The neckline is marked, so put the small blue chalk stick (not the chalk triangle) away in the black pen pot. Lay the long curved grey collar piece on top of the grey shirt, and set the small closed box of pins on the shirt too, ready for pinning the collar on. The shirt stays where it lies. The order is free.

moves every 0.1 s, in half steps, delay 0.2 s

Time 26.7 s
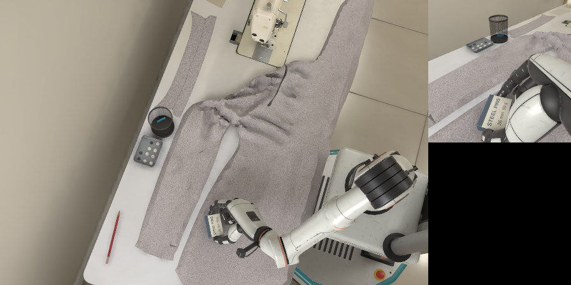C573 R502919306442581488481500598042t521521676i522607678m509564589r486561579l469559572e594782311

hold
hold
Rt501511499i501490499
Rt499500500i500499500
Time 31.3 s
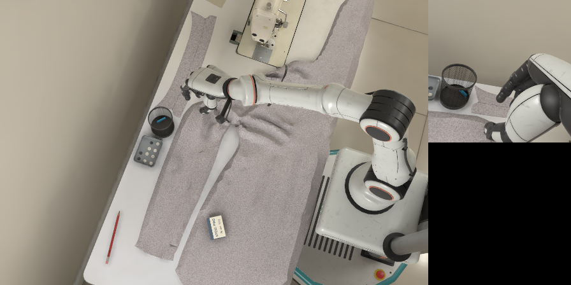C573 R485898405479598492423489563025t522534677i521599678m509562605r486557594l469555585e598779350

R458536537513472487500
R463534527511476491500
R471526521508480494500
R479518515506486495500
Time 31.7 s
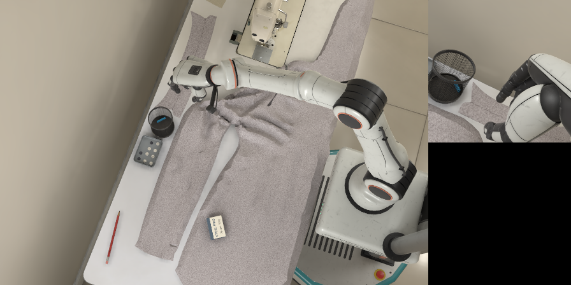C573 R477907415493600498410494542025t522534677i521599678m509562605r486557594l469555585e585787360

R488508510504492499500
hold
R502498499
hold
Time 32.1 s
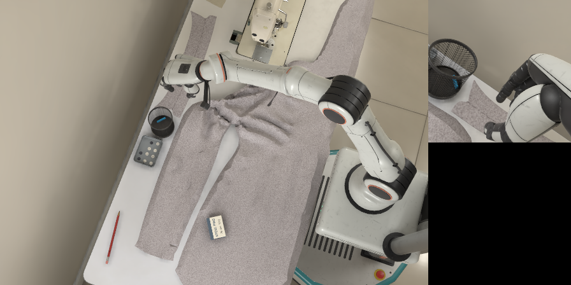C573 R472912419498600502405497532025t522534677i521599678m509562605r486557594l469555585e580792364

hold
hold
R492516494499502498500
R484534490
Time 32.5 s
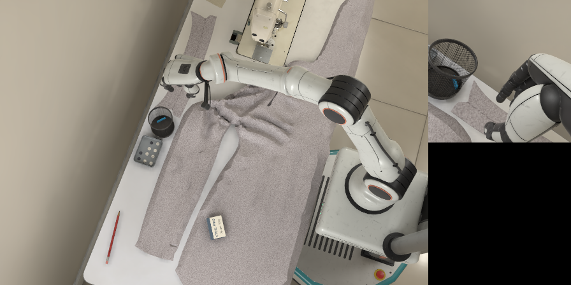C573 R472912419497600502405496531025t522534677i521599678m509562605r486557594l469555585e580792364

R482544491499502496500
R487536493497504497500
R492528494499504498500
R496520495
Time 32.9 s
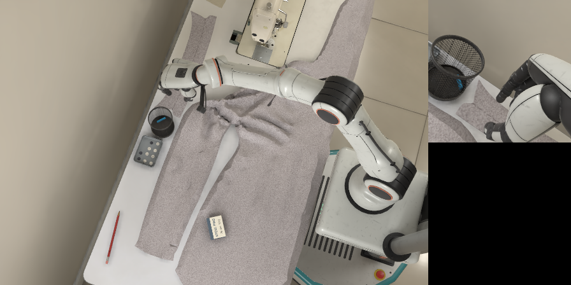C573 R469918418499600501406499533025t522534677i521599678m509562605r486557594l469555585e576796365

R499510498
R502502499500500500500
hold
hold
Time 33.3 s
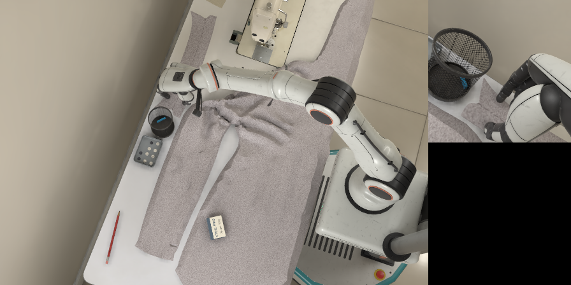C573 R468923417500600500406500534025t522534677i521599678m509562605r486557594l469555585e573798366

hold
R501502502
R501504502
R502506499
R503508497
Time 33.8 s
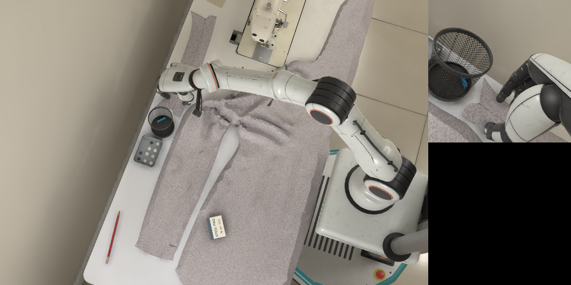C573 R468923417500600500406500534025t522534677i521599678m509562605r486557594l469555585e573799366

Rt500500499
hold
Rt499500499
hold
Rt500506499i501495499m500500499r500500498l501500499
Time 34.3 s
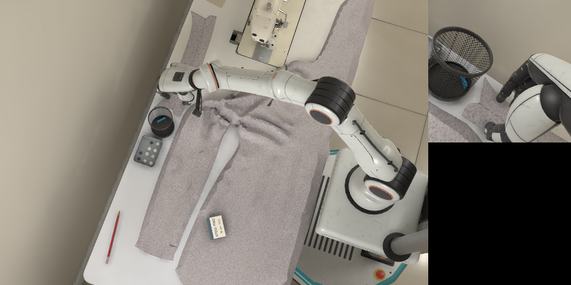C573 R468923417500600500406500534026t522533676i521599678m509562605r486557594l469555585e572799366

Rt501518497i502484497m500500496r500500496l501501496
Rt503530492i504471492m500499495r500500496
Rt504534489i505467489m500500495r500500496l501501496
Rt503526490i504475490m500500495r500500496l501501496
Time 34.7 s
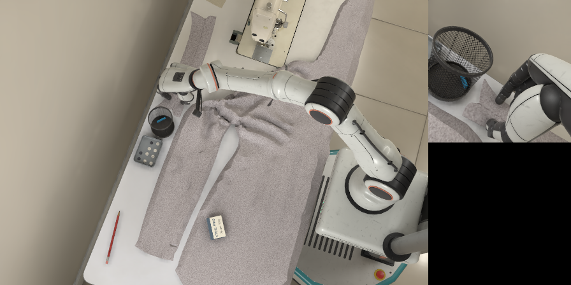C573 R468924417500600500406500534010t522544674i523589676m509562603r486557591l470556582e572799366

R500500500t502521492m500500496r500500496
Rt502522492i503479492m500500496r500501496l500501497
R502502499t502523492i503478491m500500496r500501496l500501497
R504504499t502524491i503476490m500500496r499501496l500501497
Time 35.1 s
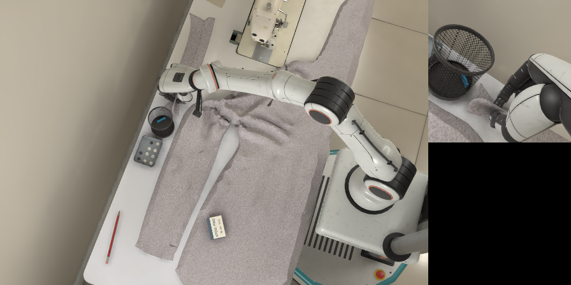C573 R468924417500600500406500534000t523557672i525578673m509562597r486557586l470557578e572799366

R504506499t503526490i504474489m500500496r499501496l500501497
R503506500t503527489m500501496l500501497
Ri505473488r500502498
Rt504529488i506472487m500502498
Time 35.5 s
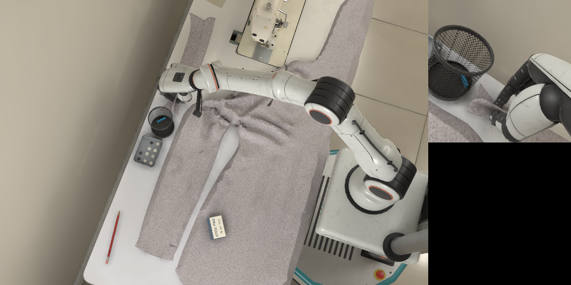C573 R468924417500600500406500534000t522557673i523577675m509562592r486558581l469559574e572799366

Rr500502499
Rr499502499
Rt504530487i506471486
R504492499498500501500
R508472501494502502500
R510444502494502505500
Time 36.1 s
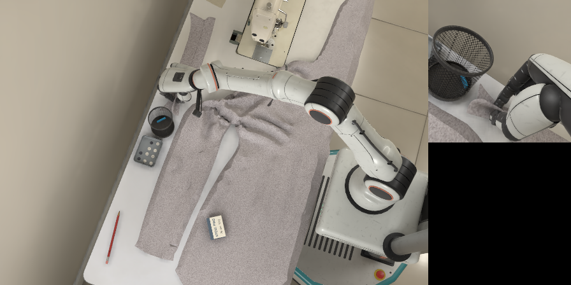C573 R468924417500600500406500534000t522557673i523577675m510564589r486561580l469559572e572799366

R513424503492500506500i506470486
R520412499488500507500
R532406498486502509500
R541400493485502510500t504531487i506470486
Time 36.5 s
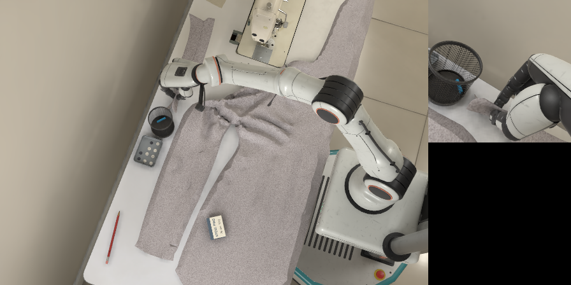C573 R469914417496600496406498535000t522557674i523578675m510564589r485561580l469559572e577794365

R546400491485500510500
R551402487485498510500i506469485
R554404484483498511500t504532486
R558408479483498511500i506468485
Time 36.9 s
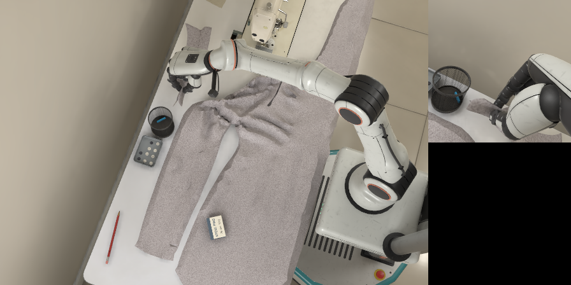C573 R476893415488598487407494537000t522557674i523578676m510564589r485561580l469559572e590785361

R559410475484498513500
R563414469483498514500
R565418465483498514500t504533485i506467484
R567422461484498515500
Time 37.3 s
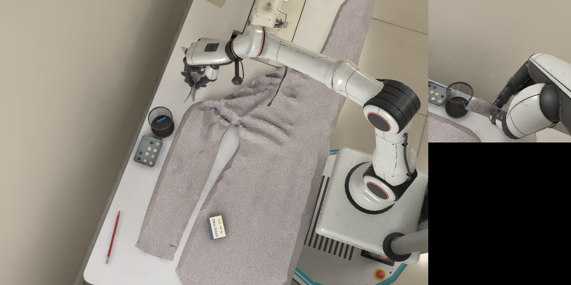C573 R488873410479595477408488537000t522557675i524577676m510564589r485561580l469559572e604778353

R564424455487496516500
R556428442487496516500
R541432430490498516500
R517444416493500511500
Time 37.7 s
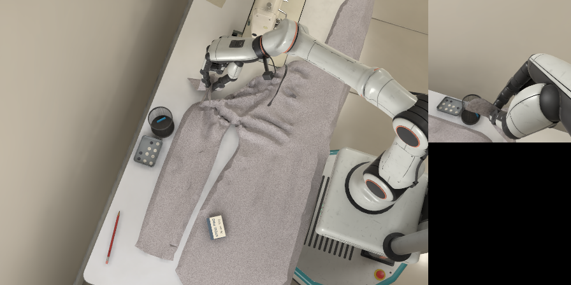C573 R501856402467589468409480537000t522557675i523577676m510564589r485561580l469559572e619773342

R493456405495498507500
R469474402497496505500
R454490406497498503500
R448506408496498501500
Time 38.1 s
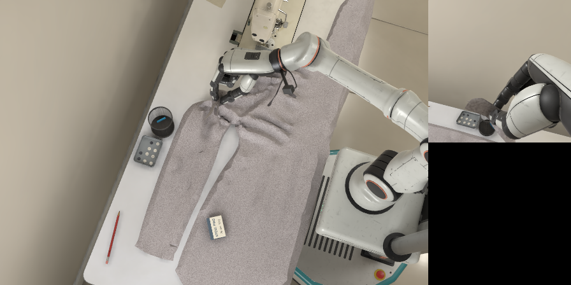C573 R505843384459584464412473538000t522557675i523577676m510564589r485561580l469559572e631773328

R448518411494498499500
R450538417492498499500
R454556424489498499500
R458572433486496496500
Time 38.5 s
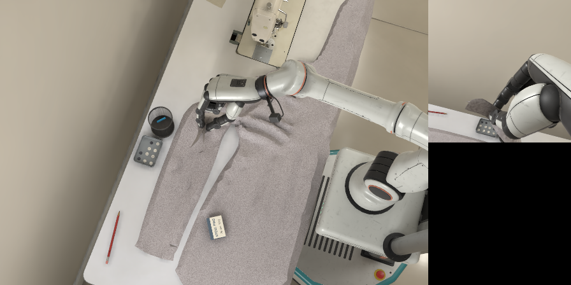C573 R494844364459583461411474538000t522557675i523577676m510564589r485561580l469559572e635773328

R465580444488496494500
R467588450488498494500
R469592453489498493500
R471594452491498492500
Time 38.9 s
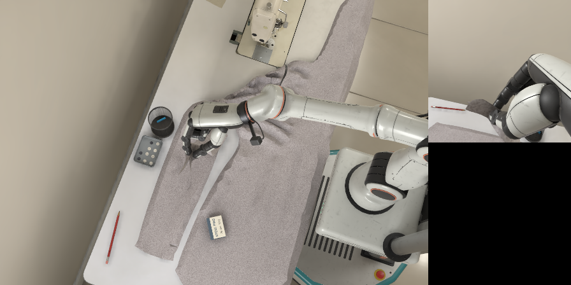C573 R485858349463581453409480537000t522557675i523577676m510564589r485561580l469559572e626772333

R471592452492500491500
R471592452494500492500
R469592453495500491500
R469590453496500493500
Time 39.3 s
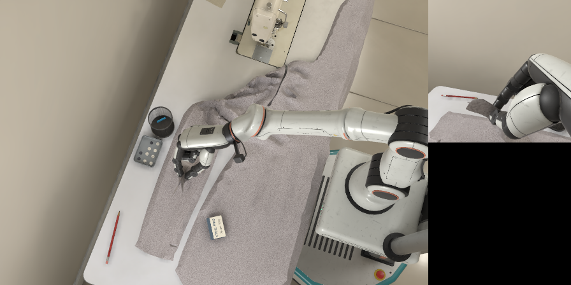C573 R478878338470579447408489537000t522557675i523577676m510564589r485561580l469559572e610774338

R470590450498500491500
R470588447499500493500
R466582443501500494500
R466572440502500496500
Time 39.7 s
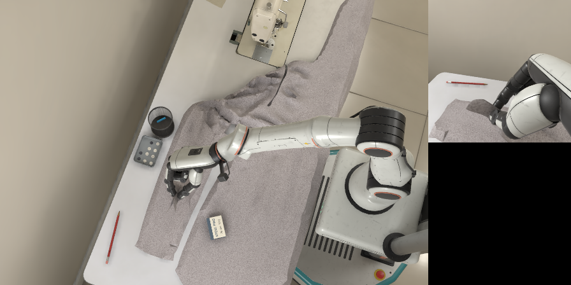C573 R471898326476580444407497536000t522557675i523577676m510564589r485561580l469559572e593779340

R468562436503498497500
R471550439503498497500
R474538446503498500500
R480526457
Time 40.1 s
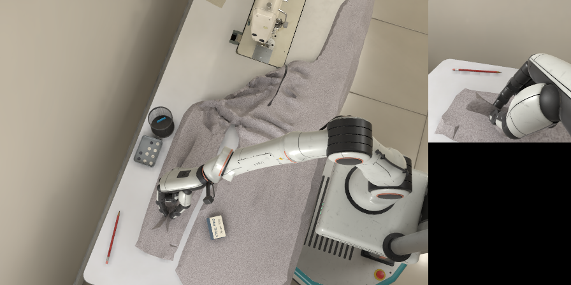C573 R464914313481581445406501534000t522557675i523577676m510564589r485561580l469559572e577787336

R485518466501498502500
R490510482
hold
hold
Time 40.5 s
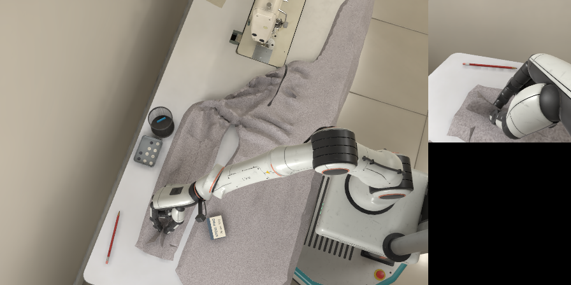C573 R459921303482582445405501532000t522557675i523577676m510564589r485561580l469559572e571792332

hold
hold
hold
Rt504531487i506470486
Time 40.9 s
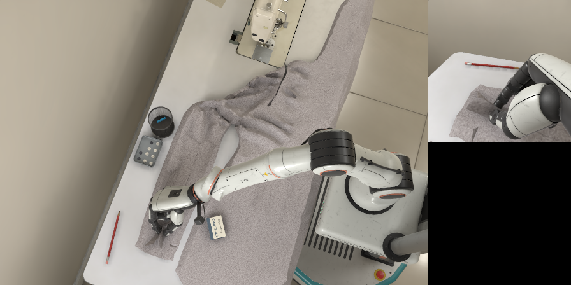C573 R459922302482582445405500532000t522557675i523577676m510564589r485561580l469559572e570793332

Rt502511495i502489495m500500503r500498503l501498503
R503496500t500483502i499516501m499498511r500497509l501499506
Rt499469502i498528501m499498510l501497511
Rt500466502i498533502
Rt500481501i499518501m500500503r500500503
Rt500495500i500505500m500500503r500500503l500500502
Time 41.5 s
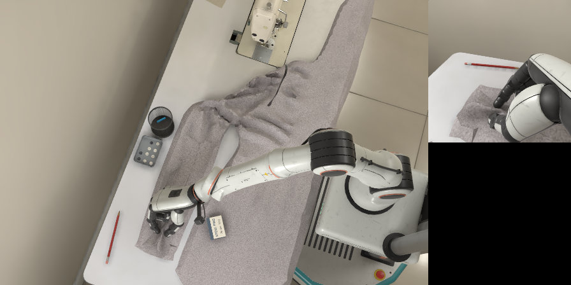C573 R459921302482582445405500532011t522544676i523590677m509562598r486558587l470557579e570793332

Ri500499500m500500506r500500503
Rr500500503l501500501
Ri500499500
Rr500499502
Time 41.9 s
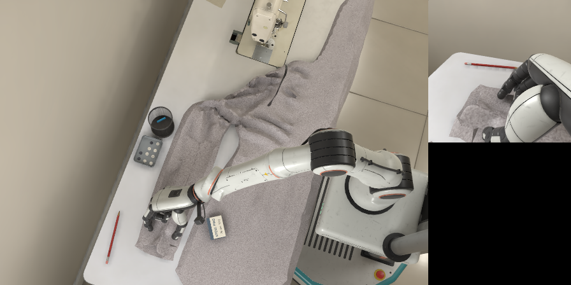C573 R459922302482582445405500532038t521525677i522608678m509562603r486558591l469556584e570793332

hold
R501488502
R503466503501500504500
R506442508501502507500
R511426517499504508500
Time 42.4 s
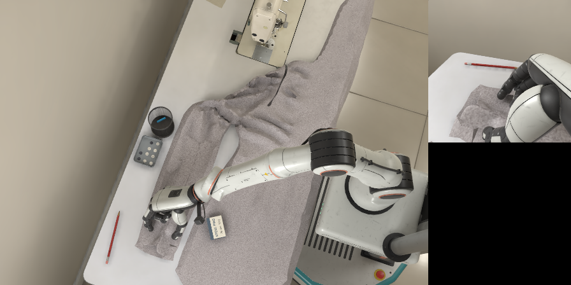C573 R458921302482582445405500532038t521525677i522607678m509562606r486557594l470556585e570792332

R513424525499504508500
R514432533499504508500
R514444533501504507500
R514458527499504506500
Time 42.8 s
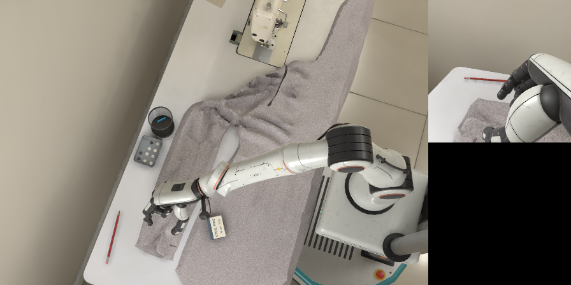C573 R460907305475581446406494535038t521525677i522607678m509562606r486557594l470556585e580785333

R511468520
hold
R501494502501500502500
hold
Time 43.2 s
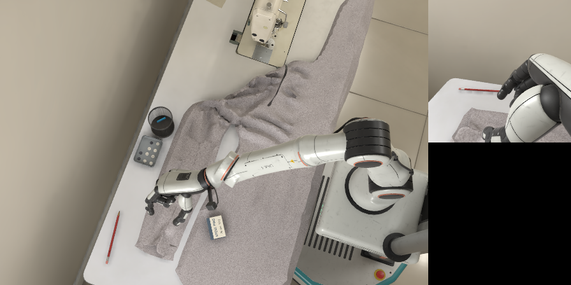C573 R462897311470579447408491537038t521525677i522607678m509562606r486557594l470556585e588781334

hold
hold
hold
hold
